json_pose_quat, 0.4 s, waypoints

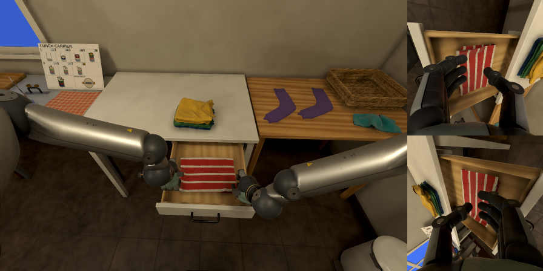R 483 -126 869, 66 14 -74, -73 -11 -67, 9, tips 0 -14 144, 23 14 146, 0 13 146, -23 13 146. L 498 132 884, 48 0 -88, 88 -1 48, 32, tips 0 25 145, 23 -23 146, 0 -24 147, -23 -23 147. Base. Head 2 47. Camera 135 2 1508, 68 2 -73, 3 -100 0
{"right": {"position": [0.483, -0.126, 0.869], "rotation": [0.283, -0.712, 0.604, -0.220], "gripper": 0.009, "thumb": [0.000, -0.014, 0.144], "index": [0.023, 0.014, 0.146], "middle": [0.000, 0.013, 0.146], "ring": [-0.023, 0.013, 0.146]}, "left": {"position": [0.498, 0.132, 0.884], "rotation": [0.175, 0.689, 0.681, 0.175], "gripper": 0.032, "thumb": [0.000, 0.025, 0.145], "index": [0.023, -0.023, 0.146], "middle": [0.000, -0.024, 0.147], "ring": [-0.023, -0.023, 0.147]}, "base": [0.000, 0.000, 0.000], "head": [0.030, 0.819]}

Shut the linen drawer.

{"right": {"position": [0.459, -0.134, 0.872], "rotation": [0.329, -0.724, 0.559, -0.233], "gripper": 0.011, "thumb": [0.000, -0.015, 0.145], "index": [0.023, 0.013, 0.146], "ring": [-0.023, 0.012, 0.146]}, "left": {"position": [0.493, 0.152, 0.900], "rotation": [0.172, 0.687, 0.684, 0.173], "thumb": [0.000, 0.026, 0.145], "ring": [-0.023, -0.024, 0.147]}}
